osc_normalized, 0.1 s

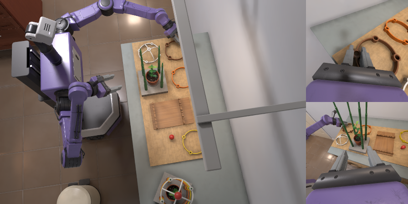R 359 -204 309, 73 36 -59, 44 -90 0, 60. L 775 126 30, 57 -61 -55, -73 -68 0, 23. Base. Camera 498 -697 1477, 2 30 -95, 99 -14 -2

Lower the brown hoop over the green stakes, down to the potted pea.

[0.000, 0.000, 0.000, 0.000, 0.000, 0.000, -0.27, -0.005, 0.001, 0.052, 0.000, 0.000, 0.000, 1.00, 0.000, 0.000, 0.000]
